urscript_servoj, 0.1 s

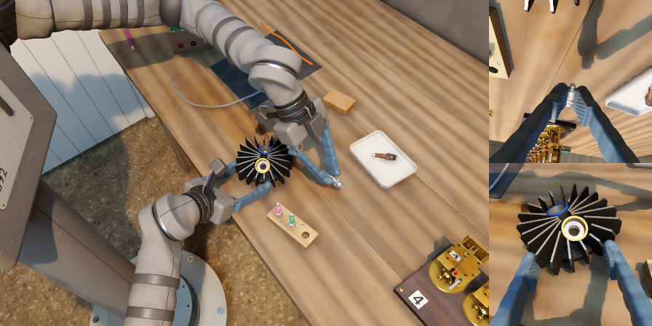R joints 33 29 -74 120 26 -62 -124, 443 84 28, 54 62 -57, 75 -66 0, 79. L joints 61 32 -71 97 -144 78 -8, 614 48 71, 36 -36 -86, 72 69 1, 7. Camera 498 -369 768, -7 56 -83, 99 -6 -12
servoj([0.5792, 0.5083, -1.2938, 2.1028, 0.4456, -1.0838, -2.1637]) # right
rq_move(92) # right
servoj([1.0616, 0.5570, -1.2312, 1.6884, -2.5125, 1.3555, -0.1343]) # left
rq_move(240) # left

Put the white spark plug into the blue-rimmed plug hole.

servoj([0.5798, 0.5088, -1.2944, 2.1029, 0.4460, -1.0828, -2.1648]) # right
rq_move(112) # right
servoj([1.2754, 0.5093, -1.3537, 1.6045, -2.3876, 1.6565, -0.3133]) # left
rq_move(255) # left
